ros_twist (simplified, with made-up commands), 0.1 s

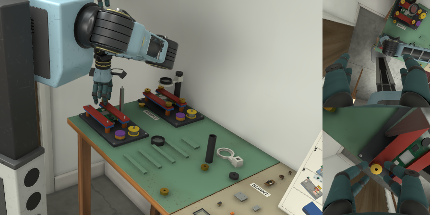R 399 43 67, 0 0 -100, -92 -39 0, 33, tips 19 -24 131, 19 24 131, -19 24 131, -19 -24 131. L 397 108 438, 0 0 -100, 0 -100 0, 112, tips 19 66 131, 19 -66 131, -19 -66 131, -19 66 131. Base. Camera -737 -825 759, 79 42 -45, 50 -86 8

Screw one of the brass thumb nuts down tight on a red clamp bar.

right_twist: {linear: {x: -0.013, y: -0.011, z: 0.003}, angular: {x: 0.00, y: 0.00, z: 2.16}}
right_gripper: {position: 0.033}
right_thumb: {thumb_x: 0.000, thumb_y: 0.000, thumb_z: 0.000}
right_index: {index_x: 0.000, index_y: 0.000, index_z: 0.000}
right_middle: {middle_x: 0.000, middle_y: 0.000, middle_z: 0.000}
right_ring: {ring_x: 0.000, ring_y: 0.000, ring_z: 0.000}
left_twist: {linear: {x: 0.000, y: 0.000, z: 0.000}, angular: {x: 0.00, y: 0.00, z: 0.00}}
left_gripper: {position: 0.112}
left_thumb: {thumb_x: 0.000, thumb_y: 0.000, thumb_z: 0.000}
left_index: {index_x: 0.000, index_y: 0.000, index_z: 0.000}
left_middle: {middle_x: 0.000, middle_y: 0.000, middle_z: 0.000}
left_ring: {ring_x: 0.000, ring_y: 0.000, ring_z: 0.000}
cmd_vel: {linear: {x: 0.000, y: 0.000}, angular: {z: 0.00}}
